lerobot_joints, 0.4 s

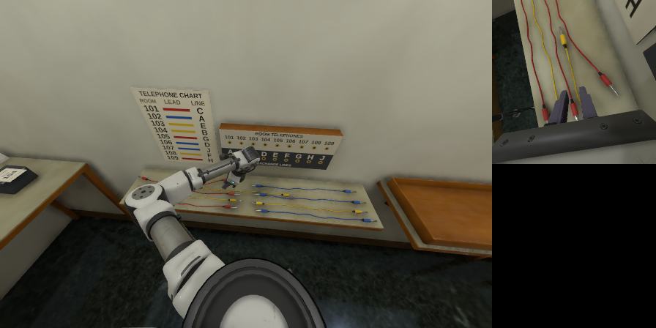R joints -59 79 100 106 -56 -106 -131, 716 154 63, 1 50 -86, 100 -8 -3, 22. Torso joints 654. Base. Camera 250 8 688, 70 7 -71, 10 -99 0
{"j1.pos": -59.3, "j2.pos": 79.3, "j3.pos": 99.6, "j4.pos": 106.0, "j5.pos": -55.9, "j6.pos": -105.8, "j7.pos": -131.3, "grip.pos": 20, "t1.pos": 654.4, "forward.pos": 0.0, "left.pos": 0.0, "turn_left.pos": 0.0}

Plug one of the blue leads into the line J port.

{"j1.pos": -44.5, "j2.pos": 88.4, "j3.pos": 105.4, "j4.pos": 104.5, "j5.pos": -72.1, "j6.pos": -102.9, "j7.pos": -150.4, "grip.pos": 20, "t1.pos": 653.7, "forward.pos": 0.0, "left.pos": 0.0, "turn_left.pos": 0.0}
